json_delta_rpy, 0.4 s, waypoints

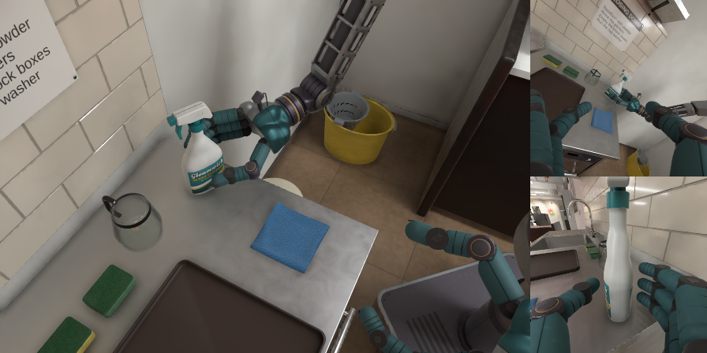R 822 -474 979, 93 32 -18, 33 -94 0, 82, tips 0 -56 232, 37 55 234, 0 54 235, -37 54 235. L 615 8 1209, 53 -83 -15, -60 -49 63, 117, tips 0 74 231, 37 -160 210, 0 -72 234, -37 -164 207. Camera 875 193 1789, -17 -58 -80, -96 28 0

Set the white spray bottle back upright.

{"right": {"position": {"x": -66.7, "y": -22.7, "z": 15.8}, "rotation": {"roll": 0.1, "pitch": -0.1, "yaw": 0.2}, "grip": 0.64, "thumb": {"thumb_x": 0.0, "thumb_y": -23.9, "thumb_z": 0.1}, "index": {"index_x": 0.0, "index_y": 23.1, "index_z": 0.1}, "middle": {"middle_x": 0.0, "middle_y": 23.1, "middle_z": 0.1}, "ring": {"ring_x": 0.0, "ring_y": 23.1, "ring_z": 0.1}}, "left": {"position": {"x": -0.4, "y": 0.2, "z": 0.3}, "thumb": {"thumb_x": 0.0, "thumb_y": 0.4, "thumb_z": 0.0}, "index": {"index_x": 0.0, "index_y": -5.6, "index_z": -5.6}, "middle": {"middle_x": 0.0, "middle_y": 0.4, "middle_z": 0.0}, "ring": {"ring_x": 0.0, "ring_y": -0.1, "ring_z": -0.1}}}
